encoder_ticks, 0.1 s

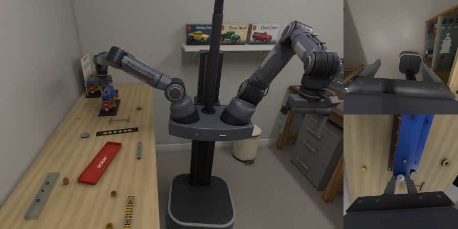R joints 87 40 -60 68 50 76 12, -166 -684 153, 0 0 -100, -43 90 0, 28. L joints -7 23 0 78 -20 83 10, 494 236 321, 0 0 -100, 0 -100 0, 110. Torso joints 573. Base. Camera 1123 -156 697, -88 -5 -47, -6 100 1
3032,2509,1364,2822,2616,2915,2189,28,1964,2306,2045,2930,1821,2991,2164,110,573,0,0,2048

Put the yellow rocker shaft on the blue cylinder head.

2970,2459,1351,2879,2575,2897,2142,38,1964,2306,2045,2930,1821,2991,2164,110,573,0,0,2048
